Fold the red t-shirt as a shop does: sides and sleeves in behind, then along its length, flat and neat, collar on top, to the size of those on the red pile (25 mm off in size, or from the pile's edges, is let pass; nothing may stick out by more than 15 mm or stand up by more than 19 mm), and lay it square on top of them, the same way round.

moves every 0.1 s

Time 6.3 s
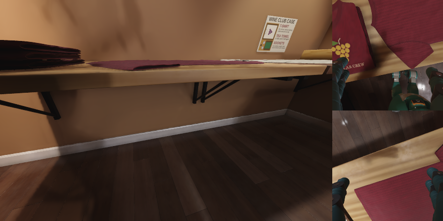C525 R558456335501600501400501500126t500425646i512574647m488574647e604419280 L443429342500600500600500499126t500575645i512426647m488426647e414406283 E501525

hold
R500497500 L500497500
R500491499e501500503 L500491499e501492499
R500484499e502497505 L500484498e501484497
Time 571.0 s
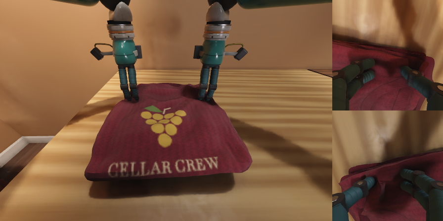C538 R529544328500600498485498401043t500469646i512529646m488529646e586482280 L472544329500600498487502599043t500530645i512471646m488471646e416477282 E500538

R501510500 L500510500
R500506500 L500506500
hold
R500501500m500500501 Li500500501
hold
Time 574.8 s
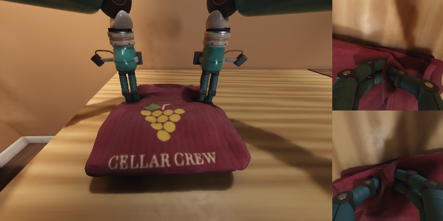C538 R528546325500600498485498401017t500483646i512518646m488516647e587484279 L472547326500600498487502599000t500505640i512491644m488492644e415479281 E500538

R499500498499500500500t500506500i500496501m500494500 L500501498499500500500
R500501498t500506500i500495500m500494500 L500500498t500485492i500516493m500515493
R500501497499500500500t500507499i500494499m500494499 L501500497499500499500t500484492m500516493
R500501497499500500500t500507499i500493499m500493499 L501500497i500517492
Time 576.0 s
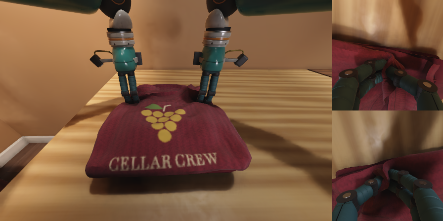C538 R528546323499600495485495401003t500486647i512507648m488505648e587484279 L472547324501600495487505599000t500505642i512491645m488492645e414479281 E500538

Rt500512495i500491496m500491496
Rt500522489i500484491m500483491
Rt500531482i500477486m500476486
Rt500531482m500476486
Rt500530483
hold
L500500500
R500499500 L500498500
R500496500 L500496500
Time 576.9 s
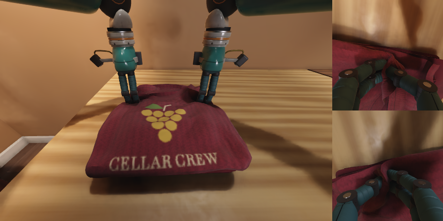C538 R528546323499600495485495401000t500488646i512505647m488503647e587484279 L472547324501600495487505599000t500505642i512491645m488492645e414479281 E500538

R500494501 L500495500
R500493501 L500493501
R500492501 L500492501
R500491501i500478488 L500491501
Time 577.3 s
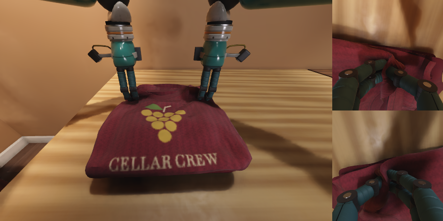C538 R528543323500600495485495401000t500488646i512505647m488503647e587482279 L472544324501600495487505599000t500505642i512491645m488492645e414477281 E500538

R500492503 L500492502
R501493504 L500493504
R501495506 L500495506
R501497508 L500496508
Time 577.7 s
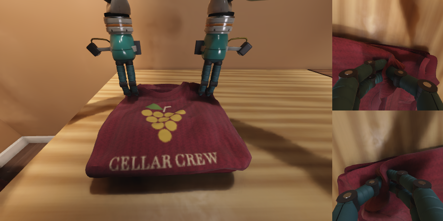C538 R528540325500600495485495401000t500488646i512505647m488503647e587481280 L472541326501600495487505599000t500505642i512491645m488492645e415476282 E500538

R501499509 L500498509
R501499509 L499499509
R502499508 L499499508
R502499507 L499499507
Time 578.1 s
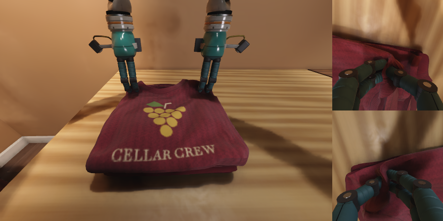C538 R529539329500600495485495401000t500488646i512505647m488503647e585480281 L472540330501600495487505599000t500505642i512491645m488492645e417475282 E500538

R501500506 L500500506
R500500504 L500501504
hold
L500500501
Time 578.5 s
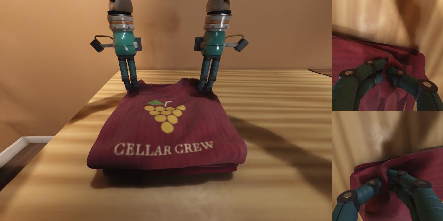C538 R529539331500600495485495401000t500488646i512505647m488503647e583480281 L472540332501600495487505599000t500505642i512491645m488492645e418475283 E500538

hold
hold
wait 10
R500501502 L499500502
R501501503 L499500504
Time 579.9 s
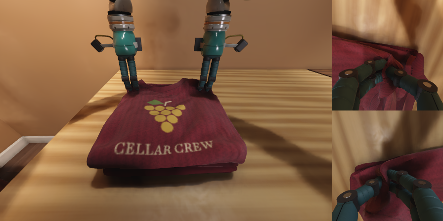C538 R529539331500600495486495401000t500488646i512505647m488503647e583480281 L472540332501600495487505599000t500505642i512491645m488492645e419475283 E500538

R501501504 L500501505
R501501505 L500501506
R501502506 L500502506
R501503505 L500503506
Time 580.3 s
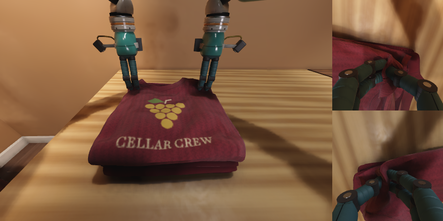C538 R530540333500600495485495401000t500488646i512505647m488503647e582480282 L472540335501600495487505599000t500505642i512491645m488492645e420475283 E500538

R500505504 L499505505
R500507502 L499506504
R500507501 L499507502
R500506501 L499507501
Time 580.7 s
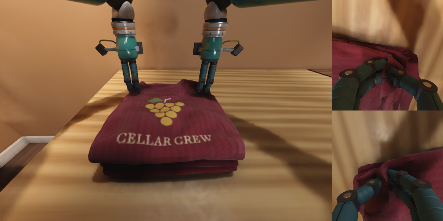C538 R529542334499600495485495401000t500488646i512505647m488503647e581481282 L471543336501600495487505599000t500505642i512491645m488492645e422476284 E500538

R500505501 L500506500
R501504500 L500505500
R501503500
hold
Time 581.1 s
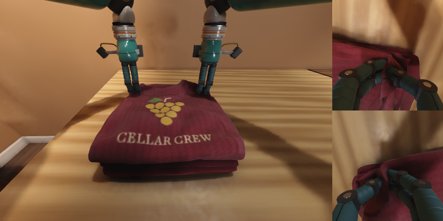C538 R529544334499600495485495401000t500488646i512505647m488503647e580481282 L471544336501600495487505599000t500505642i512491645m488492645e422477283 E500538

hold
hold
R500500500502500500500t500525486i500482490m500481489 L500500500502500501500t500486492i500515493m500514493
R500500500504500500500t500508494i500499496m500499496 L500501501504500501500t500501499i500501498m500500498
R501501501t500488499i500518499m500518499 Lt500519503i500485501m500484501
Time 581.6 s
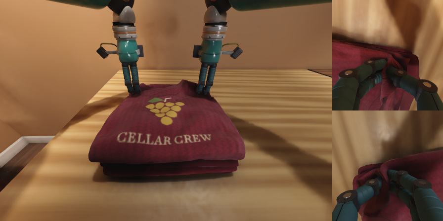C538 R529544334499600498486498401000t500488646i512506647m488504647e582482281 L472544336500600498487502599000t500505642i512491645m488491645e421477283 E500538

R500501503t500480500i500520500m500521500 L499501502501500500500t500526504i500479501m500479501
R500500504t500478501i500524500m500527500 L499500504t500527504i500478502m500477502
R500500504i500515500 L499500504t500521502i500488501m500488501
R500500503t500495500i500507500m500509500 L500500503499500500500t500514500
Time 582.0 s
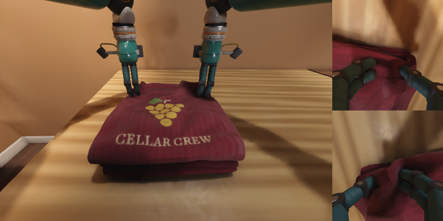C538 R530544336499600499485499401043t500468645i512529646m488529646e581482281 L471544338500600499487501599045t500532646i512470647m488470646e422477283 E500538

R500500503t500501500m500502500 L500500503t500505500
R500500503t500501500 L500500503t500496499i500503499m500502499
R501500503499500500500t500506499i500496500m500496500 L500501503t500486498i500508498m500507499
R501500503t500510498i500492499m500492499 L500501503499500500500t500478495i500514496m500513497
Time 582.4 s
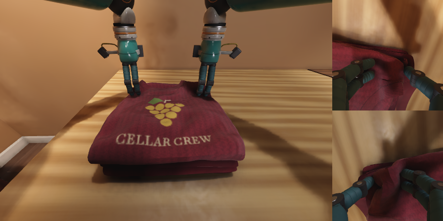C538 R530544337499600498486498401045t500469645i512530646m488531646e580481282 L471545339500600498487502599045t500534645i512472646m488471646e423477284 E500538

R500501503t500510498i500492499m500492499 L499500503t500479495i500514497m500514497
R500501503t500506499 L499500504t500488497m500510498
R500500503499500500500i500496500 L500500503t500497500i500504500m500504500
R501500503t500500501i500498500m500498500 L500500503t500502502i500501501m500501501
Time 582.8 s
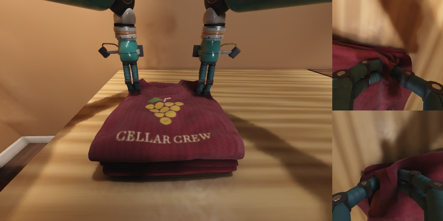C538 R530544338499600497486497401028t500478644i512523646m488524645e578481282 L471545340500600497487503599015t500516641i512485644m488483644e425477284 E500538

R501501503t500499501 L500501503499500500500t500503503i500499502m500500502
Rm500500501 L500501502t500503503i500498502m500499502
R500500501t500499501 Lt500503502
Ri500500501 Li500500501
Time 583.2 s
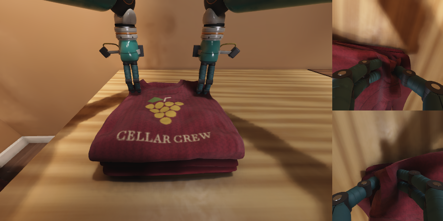C538 R530544339499600497485497401029t500477645i512522646m488524646e578481282 L471545341500600496487504599021t500520644i512483646m488481646e426477284 E500538

Lm500501500
hold
Rm500499500
hold
Lt500501501
Li500499500
hold
R500500502t500498500i500501500m500501500 L500500502t500502500i500497500m500498500
R500500503t500493500i500506500m500506500 L499501504t500508500i500491500m500491500
R500501504t500488500i500512500m500511500 L499501505t500514500i500484500m500485500
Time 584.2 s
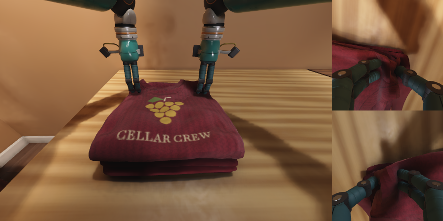C538 R530544340499600497485497401033t500474645i512524647m488525646e577481283 L471545342500600496487504599027t500523645i512480646m488479647e427477284 E500538

R500501503t500488500i500512500m500511500 L499501504t500514500i500484500m500485500
R500500503t500492500m500508500 L500500503m500487500
R500500503 L500500503i500494500m500491500
R500500503 L500500503
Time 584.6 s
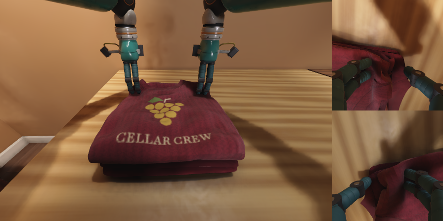C538 R530544341499600497485497401055t500463645i512535647m488535646e576481283 L470545343500600496487504599055t500536645i512465646m488463647e429477285 E500538

R501501503 L500500503m500499500
R501499502503500499500 L499499503504500500500m500502500
R500498501508500498500 L500498502509500501500
R500497500512500498500 L499497501512500502500
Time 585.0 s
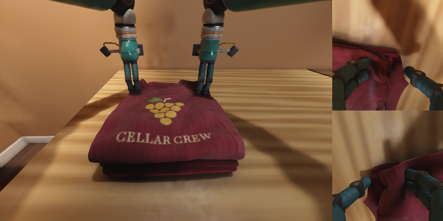C538 R530544342501600502485502401056t500463645i512536647m488536646e577480283 L470544345499600503487497599056t500537645i512464646m488463647e426477284 E500538

R500496499513500498500 L500496501512500502500
R500496498512500498500 L500496500512500501500m500502500
R500497498512500498500 L500497499513500501500
R500497498513500498500 L500497498513500501500
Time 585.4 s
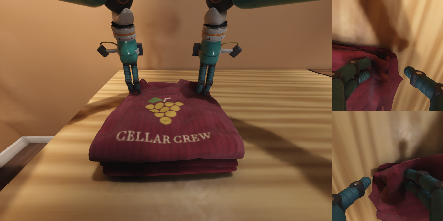C538 R530542342504598521486521403056t500463645i512536647m488536646e585480280 L470543345497598521487478597056t500537645i512464646m488463647e418475283 E500538

R500497497513500499500 L500497497512500502500m500502500
R500498498509500499500 L500497498509500501500
L501499499
R499500500
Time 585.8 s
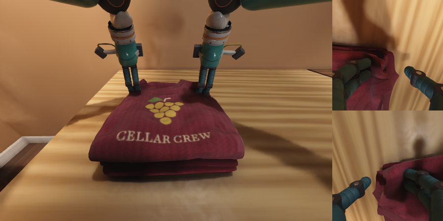C538 R530541341505594534486534407056t500463645i512536647m488536646e589480279 L470542344496594534488466593056t500537645i512464646m488464647e413475281 E500538

hold
hold
R500497500 L500498500
R500493500 L500493500
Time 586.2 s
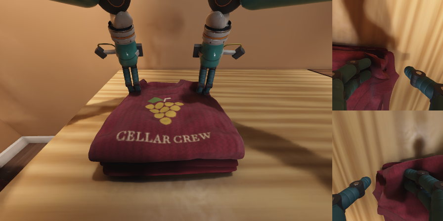C538 R530541341505594534486534407056t500463645i512536647m488536646e589480279 L470541344496594534488466593056t500537645i512464646m488464647e414475281 E500538

R500488501 L500488501
R500484501 L500485501
R499481501500498500500 L500482501500501500500m500499500
R498480503500496500500 L501479502500503500500
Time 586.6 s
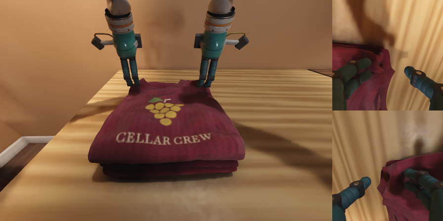C538 R530534341505594534487534407056t500463645i512536647m488536646e590477279 L470535345496594534488466593055t500537645i512464646m488465647e413471281 E500538

R496482506500495500500 L502480503500505500500
R495485509500495500500 L502484506500506500500
R494489510500495500500 L502488507500505500500
R494491509500496500500 L502490506500504500500
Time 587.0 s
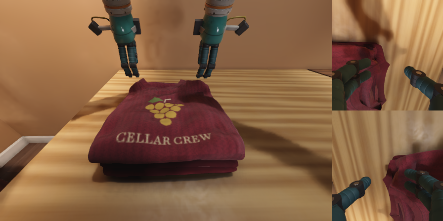C538 R528527345502594534494534406056t500463645i512536647m488536646e588473281 L471528347499594534495466594056t500537645i512464646m488464647e413468282 E500538

R497495506500498500500 L502493504
hold
hold
hold
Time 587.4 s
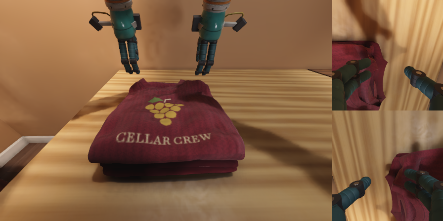C538 R527526346502594534496534406056t500463645i512536647m488536646e587473281 L472526348499594534497466594056t500537645i512464646m488464647e414467282 E500538

R500500499 L499500499
R499500497 L499500497 B503500500
R499500494 L499500494 B506500500
R500501493 L499501492 B508500499
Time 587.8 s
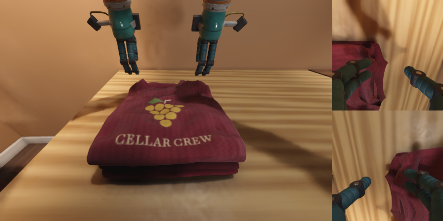C538 R527526344501594534496534406056t500463645i512536647m488536646e587473281 L471526346499594534497466594056t500537645i512464646m488464647e413467281 E500538

R500501491 L499501490 B510500499
R500500488 L500500487 B512500499
R499500487 L499500487 B514500499
R498501486 L499501486 B515500499
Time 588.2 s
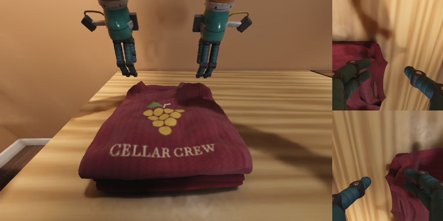C538 R527526339501594535496535406056t500463645i512536647m488536646e590473279 L471526340499594534497466594056t500537645i512464646m488464647e410467280 E500538

R498500486 L499501486 B515500499
R499499486500499500500 L499500486 B514499499
R499499486 L499499486 B513499500
R499500488 L499499487 B512500500
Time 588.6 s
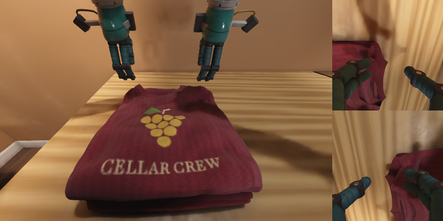C538 R526526333501594535497535406056t500463645i512536647m488536646e592473278 L471526334499594534497466594056t500537645i512464646m488464647e406467278 E500538

R499501490 L499500490e496496498 B511500499
R499500492 L499501492500499500500 B508500499
R500500494 L500500494 B506500500
hold
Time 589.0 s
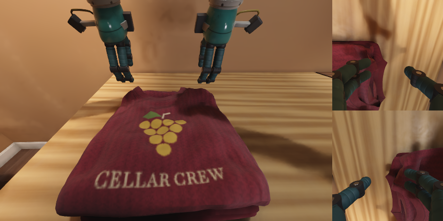C538 R526526330501594535497535406056t500463645i512536647m488536646e593473278 L470526331499594534496466594056t500537645i512464646m488464647e405466278 E500538

hold
L500500499
hold
hold
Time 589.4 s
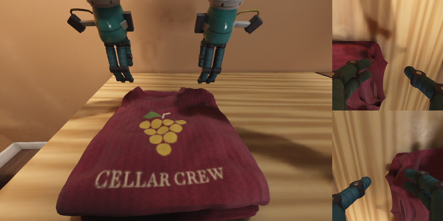C538 R526526330501594535497535406056t500463645i512536647m488536646e594473278 L470526331499594534496466594056t500537645i512464646m488464647e405466278 E500538

R500500500
hold
hold
R499501501498501501500t500508500i500491500m500492500 L501501500498499500500t500492500i500508500m500508500
R497502501495502501500t500512500i500488500m500488500 L501502500495498499500t500488500i500512500m500512500
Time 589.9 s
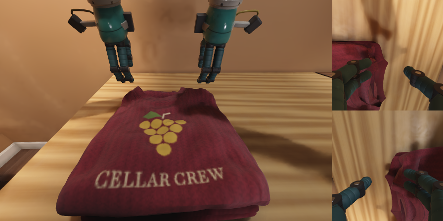C538 R526526330501595532496532405050t500466645i512533647m488533647e593473278 L471527331499595532495468595050t500534646i512467647m488467647e405466278 E500538

R496503502493503501500t500512500i500488500m500488500 L502502500493497498500t500488500i500512500m500512500
R495503503491504502500t500504499i500497499m500497499 L502503500491496498500t500493499i500505499m500505499
R494504503490505502500t500512497i500490498m500490498 L502504500490495498500t500498500i500502500m500503500
R494505503489505502500t500503499i500497499m500498499 L502504501489495498500t500494498i500505499m500505499
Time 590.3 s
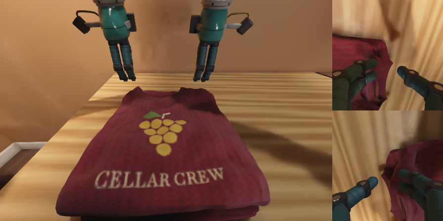C538 R523528331500598519489519402028t500478644i512522646m488523646e588474280 L472528330500598519488482598032t500525645i512475646m488475646e408467280 E500538

R494505502489505502500t500510498i500491498m500492499 L503504500489495498500t500486495i500511497m500511497
R494504503489505502500t500497502i500502501m500502501 L503504500489495498500t500498500i500501500m500501500
R494504503489505502500t500496502m500502501 L503504500489495498500t500504502i500498501
R494505503489506503500m500503501 L502504500488495498500
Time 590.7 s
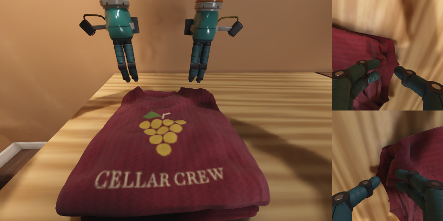C538 R521530331498600502481501402027t500478645i512522646m488522646e581475283 L473530330503600502480499598026t500521645i512479646m488479646e413469282 E500538

R494505502489506503500 L502504500488495498500
R494505503489505502500 L502505500489495498500
R494505503489505502500 L502505500489495498500
R494505503489505502500 L502505500489495498500
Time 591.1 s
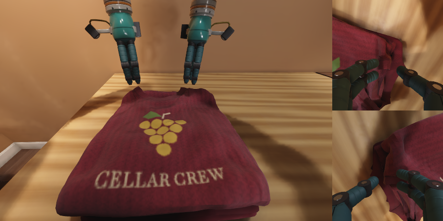C538 R518532332494599485473483405030t500476646i512523647m488523646e572476284 L474532330506599484473517595029t500524646i512478646m488477646e419471283 E500538

R495504502490505502500 L502504501490496498500
R495504502491504502500 L502504501491496498500
R496503502493504501500 L502503500493496499500
R497503502495503501500 L501502499494497499500
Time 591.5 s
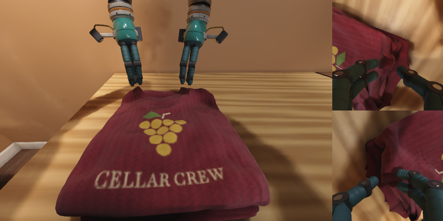C538 R516534333490596473468471410030t500476646i512523647m488523646e562476285 L475533330510596473468529590029t500524646i512478646m488477646e426473285 E500538

R499502501497501501500 L500501500
R499501500
L500500500
hold
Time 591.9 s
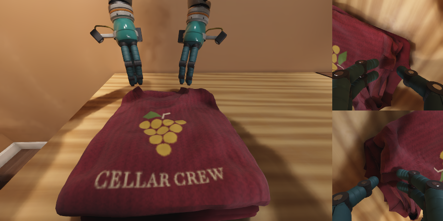C538 R515534333489595471468469411030t500476646i512523647m488523646e560476285 L475533330511595471468531589029t500524646i512478646m488477646e427474285 E500538

hold
R500503500 L500503500
R500505500 L500506500
R500508499 L501508500
R500509499 L501509500
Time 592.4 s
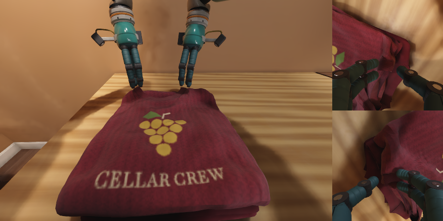C538 R515536333489595471468469410030t500476646i512523647m488523646e560477285 L475535330511595471467531589029t500524646i512478646m488477646e427475285 E500538

R500511499 L501511500
R499511500 L501512500
R499511500 L501511500
R499510499 L501510500
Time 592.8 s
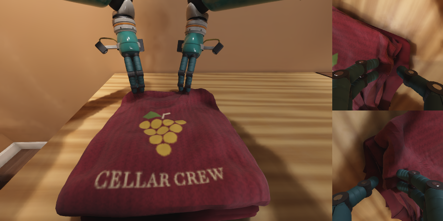C538 R515541333489595471468469410030t500476646i512523647m488523646e559480285 L475540330511595471468531589029t500524646i512478646m488477646e428477285 E500538

R500508499 L501508500
R500506499 L501506499
L500504500
hold
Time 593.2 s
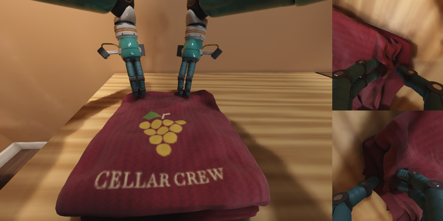C538 R515544332489595471468469411030t500476646i512523647m488523646e559481285 L476543329511595471468531589029t500524646i512478646m488477646e429478284 E500538

L500500500
hold
R500501500
Rt500505500i500495500m500496500 Lt500495500i500504500m500504500
hold
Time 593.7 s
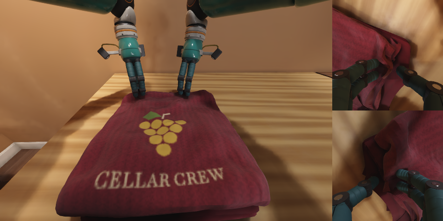C538 R515544332489595471468469410026t500478646i512521647m488521646e558481285 L476543329511595471467531589026t500522646i512479646m488479646e429478284 E500538

R499500499501500499500t500505500i500495500m500496500 L500500499t500495500i500504500m500504500
Rt500505500i500495500m500496500 L501500499501500501500t500495500i500505500m500504500
R500500499t500505500i500495500m500496500 L501500499t500495500m500504500
R500501499t500505500i500495500m500496500 L500500499501500500500t500495500i500504500m500504500
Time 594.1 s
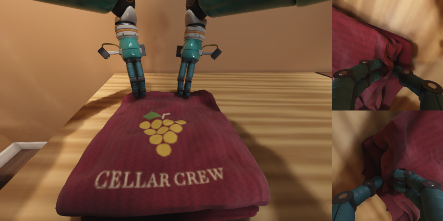C538 R515544332490595472468470410015t500484646i512516647m488517646e559481285 L476543329510595472467530590016t500516646i512484646m488483646e428478284 E500538

R499501498501500500500t500505500i500495500m500496500 L500500499t500495500i500505500m500505500
Rt500505500i500494500m500496500 L500500499501500500500t500495500i500505500
R500500499t500506500i500494500m500496501 Lt500495500i500505500m500505500
Rt500506499i500494499m500496500 L500500499t500495500i500505500m500505500
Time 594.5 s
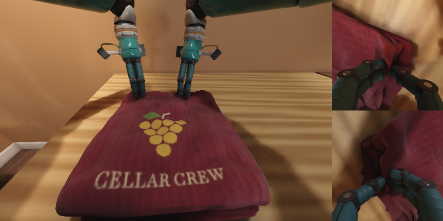C538 R514544331490596473468471410005t500489646i512510647m488513647e561482284 L476543329510596473467529590006t500511646i512488647m488487647e427478284 E500538

R500501498501500499500t500506500i500494500m500495500 Lt500494500i500505500m500505500
Rt500506500i500494500m500494500 L500500499501500501500t500494500i500505500m500505500
R500501499i500494500m500494500 Lt500494500i500506500m500506500
Rt500507499i500492499m500494500 Lt500495499i500507499m500507499
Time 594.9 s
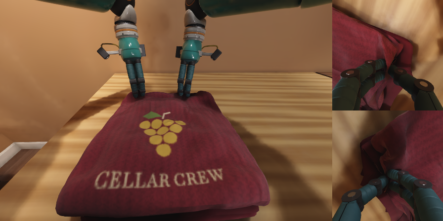C538 R514544331491596474467472410000t500493647i512507648m488509648e562482284 L476543328509596474467528590001t500508647i512490648m488490648e426478284 E500538

Rt500503499m500493499 L500500500t500498499i500508499m500508499
R500500500m500492499 Li500505498m500509498
Rt500509496i500492496m500493497 Lt500490496i500508497m500507497
Rt500520490i500484492m500486493 Lt500479490i500516492m500514493
Rt500529483i500477487m500479488 Lt500470483i500523488m500520489
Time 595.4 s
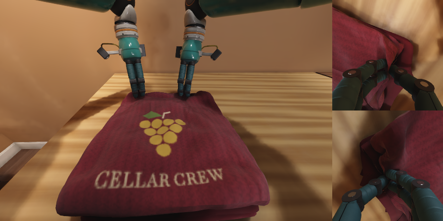C538 R514544331491596474467472410000t500493647i512505648m488507648e562482284 L476543328509596474467528590000t500509647i512491648m488492648e426478284 E500538

Rt500531480i500475486m500477487 Lt500468480i500526486m500524487
Rt500530481 Li500525486
Lm500522488
Ri500477487
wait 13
R500499500 L500499500
R500497500 L500497500
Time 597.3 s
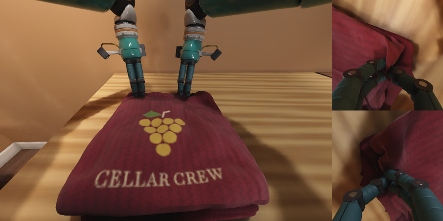C538 R514544331491596474467472410000t500495646i512503647m488506647e562482284 L476543328509596474467528590000t500506646i512493648m488494647e426478284 E500538

R500495501 L500495501
R499494501 L500494501
R499493501 L500493501
R500492501 L500492502
